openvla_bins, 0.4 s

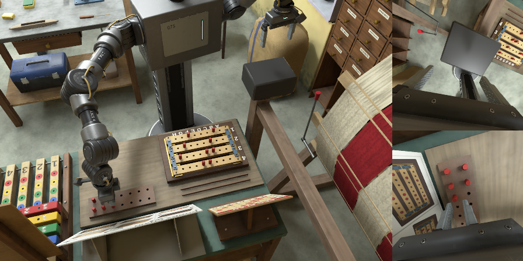R -307 251 1159, 2 62 78, -24 -76 61, 25. L 309 -349 1219, 2 63 78, -92 32 -24, 110. Base. Camera 1129, -2 -63 -78

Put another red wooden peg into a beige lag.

125 133 130 128 128 128 57 128 128 128 128 128 128 255 128 128 128
